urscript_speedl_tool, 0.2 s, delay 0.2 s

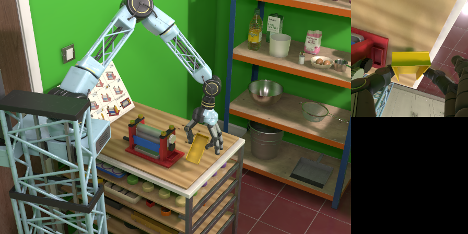R 108 1221 1833, -18 98 -13, 93 12 -35, 56, tips 0 -41 176, 30 95 176, 0 39 178, -30 95 176. Base. Camera 1347, 0 51 86, 100 0 0

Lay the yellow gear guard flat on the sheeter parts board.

speedl(in_tool([-0.095, -0.017, 0.001, 0.03, 0.67, -0.28]), a=5)
rq_move(187)
set_thumb([0.000, 0.000, 0.000])
set_index([0.000, 0.000, 0.000])
set_middle([0.000, 0.000, 0.000])
set_ring([0.000, 0.000, 0.000])
set_base([0.000, 0.000, 0.00])
